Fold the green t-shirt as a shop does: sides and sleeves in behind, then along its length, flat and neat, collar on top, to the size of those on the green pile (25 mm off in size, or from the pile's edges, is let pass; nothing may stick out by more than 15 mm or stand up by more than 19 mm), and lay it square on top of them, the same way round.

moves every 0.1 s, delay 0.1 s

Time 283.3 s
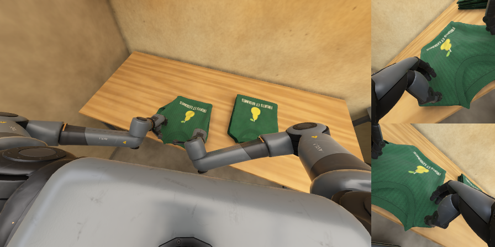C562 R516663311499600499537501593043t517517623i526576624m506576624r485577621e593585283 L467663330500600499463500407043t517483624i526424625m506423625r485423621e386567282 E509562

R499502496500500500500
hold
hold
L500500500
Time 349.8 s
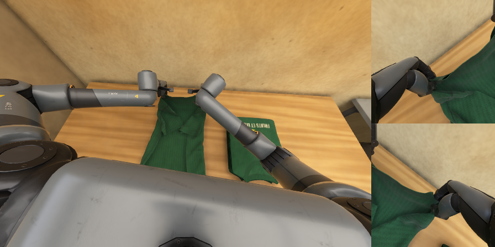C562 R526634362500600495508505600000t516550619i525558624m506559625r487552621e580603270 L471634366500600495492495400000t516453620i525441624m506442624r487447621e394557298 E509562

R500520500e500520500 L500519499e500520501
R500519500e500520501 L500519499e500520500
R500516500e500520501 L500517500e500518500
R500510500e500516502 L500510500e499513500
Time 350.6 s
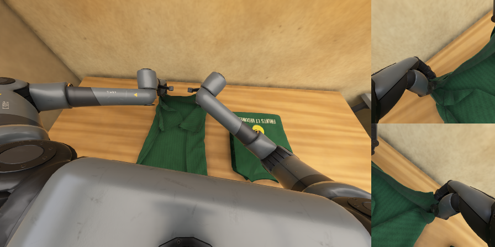C562 R526632362500600495508505600000t516550619i525558624m506559625r487552621e580604270 L471632366500600495492495400000t516453620i525441624m506442624r487447621e394557299 E509562

hold
hold
hold
R500501503499500500500 L500501503499500501500
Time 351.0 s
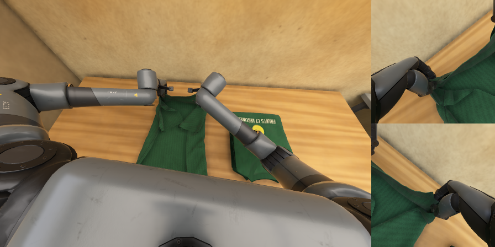C562 R526632362500600495508505600000t516550619i525558624m506559625r487552621e580604270 L471632366500600495492495400000t516453620i525441624m506442624r487447621e394557299 E509562

R500502506 L500502506
R500503509498500500500 L500504510498500500500
R501504511498500500500 L501504512498500500500
R501505513498500500500 L501505513498500500500
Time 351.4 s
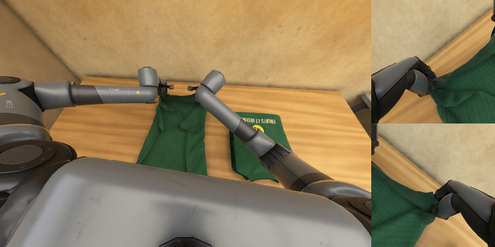C562 R526633365500600493508507599000t516550619i525558624m506559625r487552621e578603272 L471634369499600493492493401000t516453620i525441624m506442624r487447621e395558300 E509562

R501506515498500501500 L500506514497499500500
R501507516497500501500 L500507515497500500500
R500508516497500500500 L501508516497500500500
R501509516497500500500 L501509516497500500500
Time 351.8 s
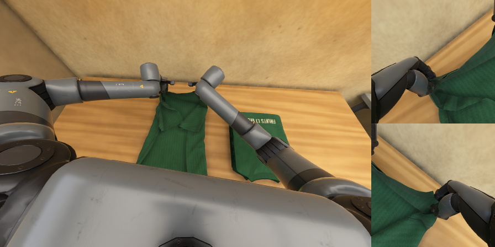C562 R527636371499599488508512599000t515550619i525558624m506559625r487552621e576601277 L472636376499599488492488401000t516453620i525441624m506442624r487447621e399560303 E509562

R501509516497500500500 L500509516497500501500
R501509516497500500500 L500509516497500501500
R501510516497500500500 L501509516497500500500i498523490
R501510516497500500500 L501510515496500500500
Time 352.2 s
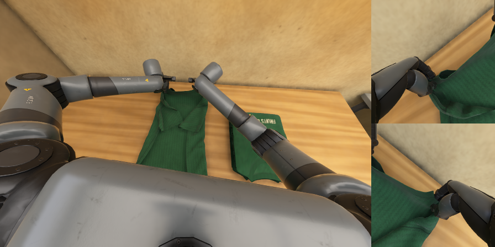C562 R527641378499599483508517598000t515550619i525558624m506559625r487552621e571597283 L472641383498599483492483402000t516453620i525441624m506442624r487447621e405562308 E509562

R501510515497500500500e494486515 L501511514496500500500
R501510513497500501500e497484516 L501510513497500500500t506472483i498523489r500501500
R502510512497500501500e494486513 L501510512498500501500
R501509510497500500500 L500509510498500501500m500511495
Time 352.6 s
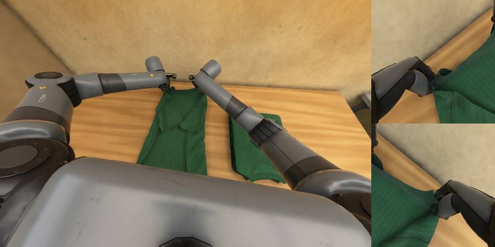C562 R527645384498597478508522597000t515551619i525558624m506559625r487552621e568591289 L472645389498597478492478403000t516453620i525442625m506442624r487447621e411564311 E509562

R501508509498500500500 L500508509498500500500
R500507508498500500500 L500507507498500500500
R500505505 L500505506498500500500
R500502503 L501503503
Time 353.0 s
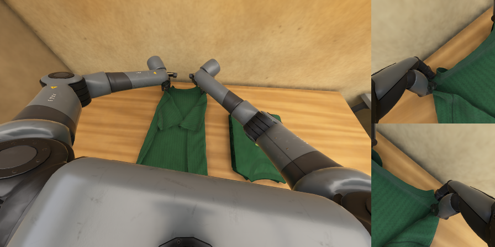C562 R528649388498596474508526596000t516551619i525558624m506559625r487552621e563587293 L473649392498597474492474404000t516453620i525442625m506442624r487448621e417566314 E509562

hold
hold
hold
hold
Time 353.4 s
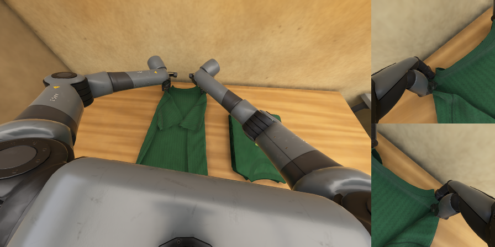C562 R527649388498597474508526596000t515551619i525558624m506559625r487552621e562586294 L473649393498596474492474404000t516453620i525442625m506442624r487448621e418567314 E509562

hold
R501502500t506523486i498479491 L500502500t506472484i498523490
R500504500t504511494i499488495m500494496r499506501 L500504500t504484491i499514494m500504497r499494501
R500505500t502486503i501505500m500508499r499512500 L500504500501500500500t501509501i500496499m500491500r499488500
R500503501t501468505i502517500m500514499r498523500 L500503501t501528503i502483500m500485500r498477500
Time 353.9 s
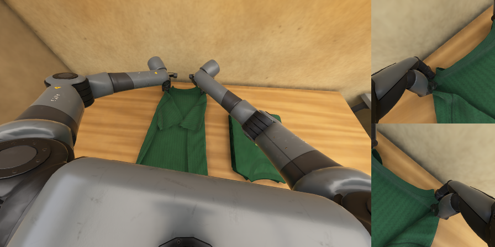C562 R527650388498597474508526596000t515551619i525558624m506559625r487556622e561586294 L473651393498596474492474404000t516454620i525441624m506442624r487445622e418567314 E509562

Rt502464505i502519500m500516499r498517499 Lt501532504i502481501m500482501r498483499
R499500500501500500500m500512500r499512499 L500500501501500500500r499488499
R500500500t500491500i500505500m500506500 Lt500509500i500495500
R501500501501500500500r500502500 L500499500501500500500t500501500m500499500
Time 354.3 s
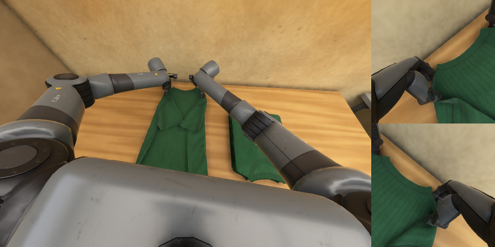C562 R527651389498597475508525596044t517516624i526577624m506577624r485576621e561586294 L473651393498597475492475403044t517484624i526423625m506423624r485424621e418568314 E509562

Rt500501500 L500499501501500500500
R500499501501500500500 L500500502501500500500
R500499501m500499500 L500500501501500500500
R500500501501500500500 L500499501501500500500
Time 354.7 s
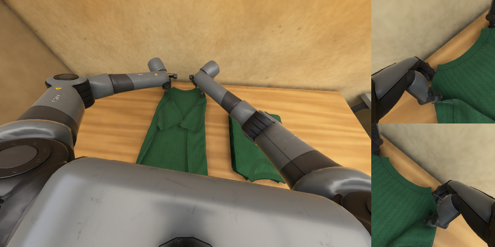C562 R528651389498597476508524597045t517516623i526577624m506578624r485577621e561587294 L473651394498597476492476403044t517484624i526423625m506423624r485423621e418568314 E509562

R500500502 L500499501501500500500
R500499502501500500500 L501499502501500500500
R500498502502500500500 L501499502502500500500
R501498502503500500500 L500498502503500500500
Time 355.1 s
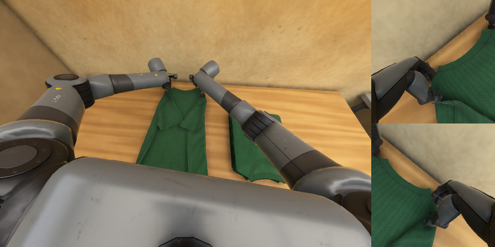C562 R528651390498597477508523597044t517516623i526577624m506577624r485577621e561586294 L473651395498598478492478403044t517484624i526423625m506423624r485423621e418568314 E509562

R501498502503500500500 L500498503503500500500
R501497503503500500500 L501497503503500500500e499497501
R500496504503500500500 L501496503503500500500
R500496503503500500500 L500496503503500499500
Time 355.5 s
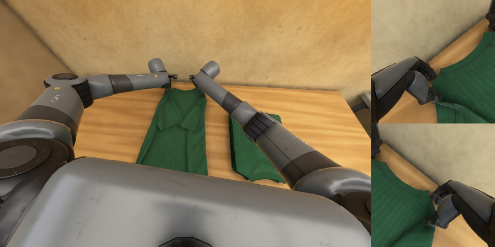C562 R528649392498598482508518598044t517516623i526577624m506577624r485577621e562587293 L473649396498598483492483402044t517484624i526423625m506423624r485423621e417567314 E509562

R500495502503500500500 L500496502502500499500
R500495501503500499500 L500495501502500500500
R500494500503500499500 L500493501503500500500
R501494499503501500500 L499493500503500500500
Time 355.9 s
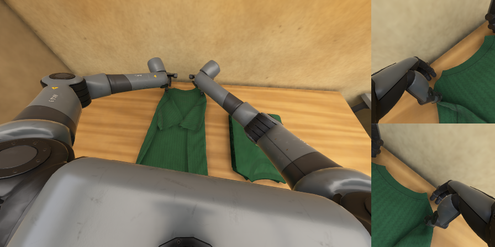C562 R528647393499599486508514599044t517516623i526577624m506577624r485577621e564588293 L473647397499599486492486401044t517484624i526423625m506423624r485423621e416567313 E509562

R501492499 L499492499503500500500
R501491499502500500500 L499491499503500500500
R501489500503499500500 L498490500503500500500
R502489499503500500500 L498489500503500499500
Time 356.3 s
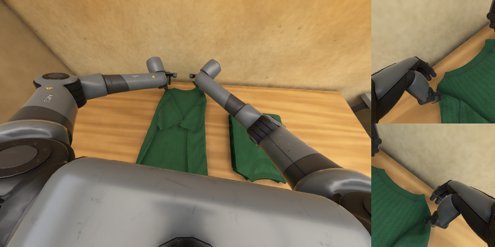C562 R528644392499600490508510599044t517516623i526577624m506577624r485577621e566589291 L473644397499600491492491401044t517484624i526423625m506423624r485423621e414566312 E509562

R503489499503500499500 L498489499503500499500
R503489499503500499500 L498489499502500500500
R503489498502500500500 L497489499502500500500
R504489497501500500500 L496488498
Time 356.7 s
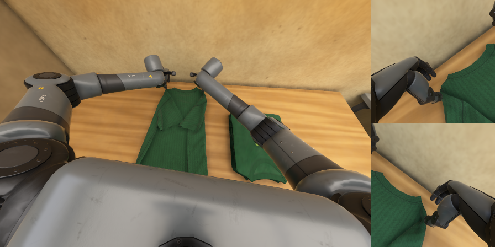C562 R530639392500600495508505600044t517516623i526577624m506577624r485577621e570590290 L472639397499600495492495400044t517484624i526423625m506423624r485423621e410564311 E509562

R505488495501500500500 L494488496501500500500
R506487493501500500500 L492487495501500500500
R508487490501500500500e516501494 L490487493501500500500
R509486489502500500500 L488486492501500500500
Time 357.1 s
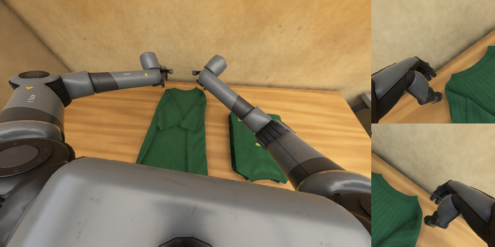C562 R532633390500600497508503600044t517516623i526577624m506577624r485577621e573591288 L469633395500600497492497400044t517484624i526423625m506423624r485423621e406561309 E509562

R511486488 L487486491502500500500
R512486487501500500500 L486486490e484487489
R512485486 L485485489501500500500e485484490
R511486486501500500500 L486485490
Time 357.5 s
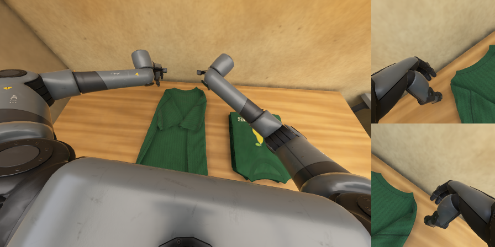C562 R537627384500600499508501600044t517516623i526577624m506577624r485577621e581592284 L463627391500600500492500400044t517484624i526423625m506423624r485423621e400557305 E509562

R507492491 L491491493
R503497497 L497497498500500500500
hold
L500501501
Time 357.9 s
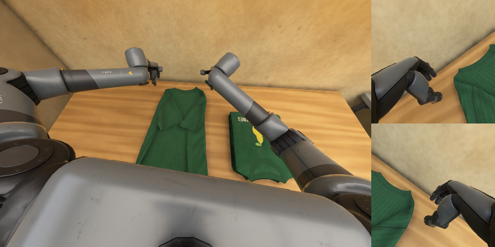C562 R539624381500600500508500600044t517516623i526577624m506577624r485577621e585593281 L460624389500600500492500400044t517484624i526423625m506423624r485423621e395553302 E509562

hold
hold
hold
L500499499
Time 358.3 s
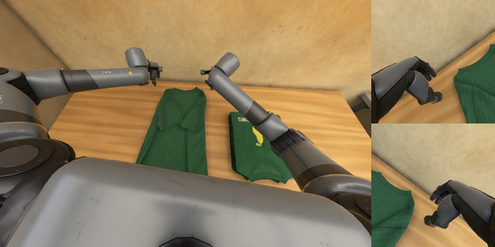C562 R539624381500600500508500600044t517516623i526577624m506577624r485577621e585593281 L460624389500600500492500400044t517484624i526423625m506423624r485423621e396553302 E509562

hold
L500500500
hold
hold
R498500491500496500500t500504500i500496500m500496500r500496500 L499500495500506500500t500498500i500501500r500504500
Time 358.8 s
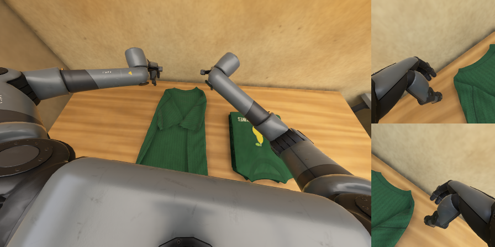C562 R539624381500600500508500600044t517516623i526577624m506577624r485577621e585593281 L460624389500600500492500400044t517484624i526423625m506423624r485423621e395553301 E509562

R496500483500493500500t500510499m500498500 L499500490500512500500t500489498i500506499m500503499
R496500479500492500500t500502500i500499500r500499500 L499499488500513500500t500497500i500502500m500502500r500501500
R495500479500492500500t500504499i500498500m500499500r500499500 L499499488500513499500t500492499i500505500m500503500r500501500
R495501480500492500500t501516497i499490499m500494499 L499500489500514499500t501481495i499511498m500506499
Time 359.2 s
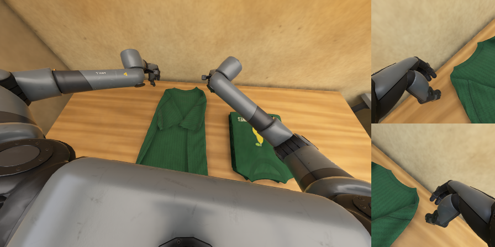C562 R538624374500600500498500600036t517522623i526574624m506574624r485574621e588595277 L459624385500600500476500403036t517478623i526426624m506425624r485426621e393551299 E509562

R495502481500492500500t500502500i500499500m500499500 L499501489500514500500t500499500i500502500m500501500
R495502482500492500500t500494502 L498500489500513500500t500508502i500496501m500500501
R495502482499492500500t499490502m500502501 L499500489499513500500
R494501482499493500500 L499500489499513500500
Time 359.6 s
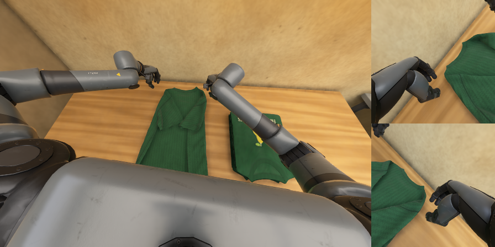C562 R536625366500600500486500599032t517524624i526572624m506573624r485573621e592597271 L459624380500600500456500410031t517475623i526428625m506427625r485427621e390547295 E509562

R494502482500493500500 L499500489500514500500
R494502483500492500500 L499501488500514500500
R494502483500492500500 L499500489500513500500
R495503483500492500500 L500500489500513500500
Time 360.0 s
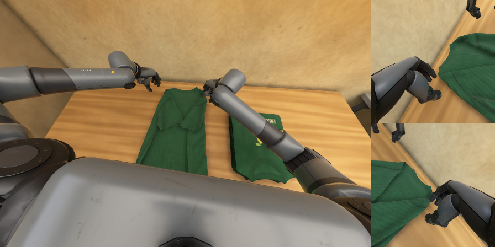C562 R533626359500600500475500597035t517521624i526573624m506573625r485573621e595598267 L458624375500600500439500421035t517479624i526427625m506427625r485427621e388544293 E509562

R495503484500492500500 L499501488499513500500
R494502485500492500500 L499500489499514500500
R494503485499492500500 L500500489500514500500
R494503485499493500500 L499501489500513500500
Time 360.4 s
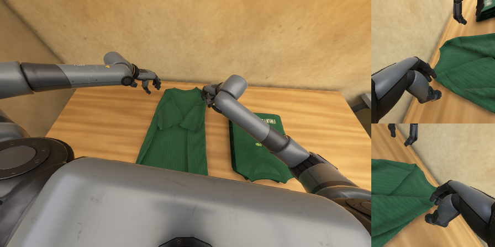C562 R530627351500600501463500593035t517521624i526573624m506573625r485573621e598598263 L458625370500600500424500435035t517479624i526427625m506427625r485427621e387540292 E509562

R493503485500493500500 L499501489500513500500e501494501
R493504486500492500500 L500501489500514500500
R493504486500492501500 L501502488499514500500
R494504487500493501500 L501503488499513500500
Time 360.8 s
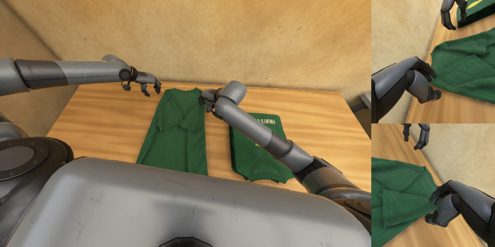C562 R527629345501600500452500588035t517521624i526573624m506573625r485573621e600598260 L458626365500600500412500452035t517479624i526427625m506427625r485427621e387539291 E509562

R493504487500493500500 L501503489500513500500
R493506487499493500500 L501503488500513500500
R492506487500493500500 L502503488500514500500
R492505487500493500500 L502504488500514500500
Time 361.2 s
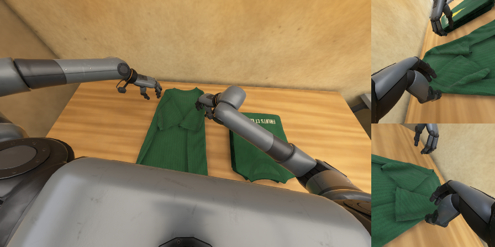C562 R524632339500600500443500582035t517521624i526573624m506573625r485573621e601598257 L458627360500600500404500471035t517479624i526427625m506427625r485427621e387540291 E509562

R492506488500492500500 L502504489500513500500
R492507489500492500500 L501504489499513500500
R492507489500493500500 L502504489499513500500
R491507489500493500500 L503505488500513500500
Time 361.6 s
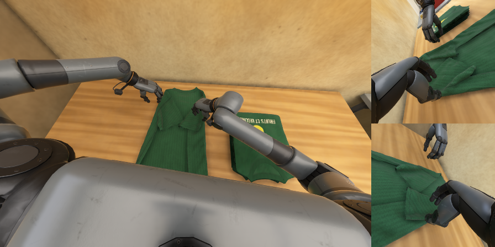C562 R520634334500600501434500575035t517521624i526573624m506573625r485573621e602598256 L459629355500600500400500491035t517479624i526427625m506427625r485427621e387542292 E509562

R491508489500493500500 L503505488500513501500
R491507490500493500500 L502505488500513501500
R492507491500493500500 L502504490500512500500
R495504494 L502503494500508500500
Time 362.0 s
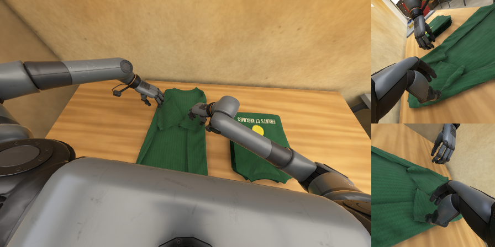C562 R516638330501600501426500567035t517521624i526573624m506573625r485573621e602598255 L460631350500600500401500511035t517479624i526427625m506427625r485427621e388544293 E509562

L501501498
hold
hold
R503502499501497503500
R505504499503495506500
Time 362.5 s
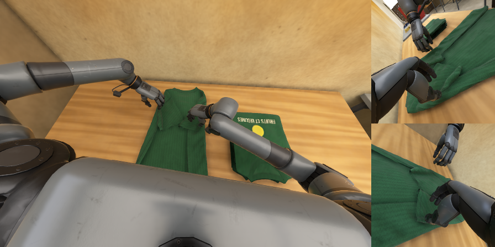C562 R516638329500600501425500566035t517521624i526573624m506573625r485573621e602598255 L460632349500600500401500516035t517479624i526427625m506427625r485427621e388545293 E509562

R506505499503495506500
R507505498503495506500
R506505498504495506500
R506504499504495506500
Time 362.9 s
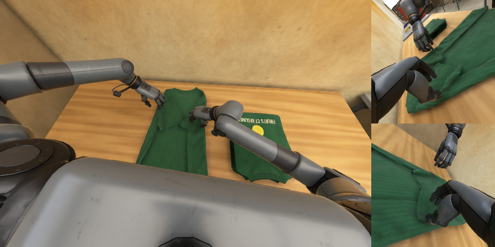C562 R518640328492600505420491560035t517521624i526573624m506573625r485573621e606596251 L460632349500600500401500516035t517479624i526427625m506427625r485427621e388545293 E509562

R506504499503494506500
R506504498503494507500
R506505498504495507500
R506505499504495506500
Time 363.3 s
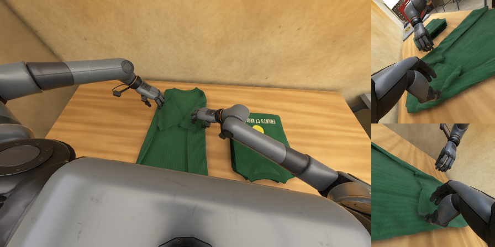C562 R520642328481598509417479551035t517521624i526573624m506573625r485573621e611593248 L460632349500600500401500516035t517479624i526427625m506427625r485427621e388545293 E509562

R506505499503495506500
R506504499503495506500
R506505498503495506500
R507505498503495506500
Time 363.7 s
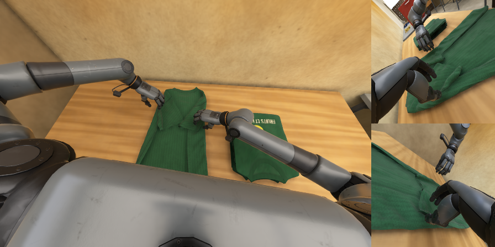C562 R522644327472595513416469544035t517521624i526573624m506573625r485573621e615588247 L460632349500600500401500516035t517479624i526427625m506427625r485427621e388545293 E509562

R507505499504495506500
R506504499504495506500e506490506
R503502500e504493505 Le501497501
hold
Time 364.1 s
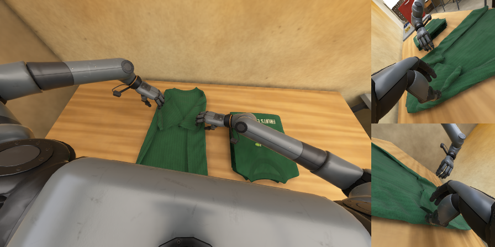C562 R525646327462591516416459535035t517521624i526573624m506573625r485573621e618583249 L460631349500600500401500516035t517479624i526427625m506427625r485427621e388544293 E509562

hold
hold
hold
hold
R498502499
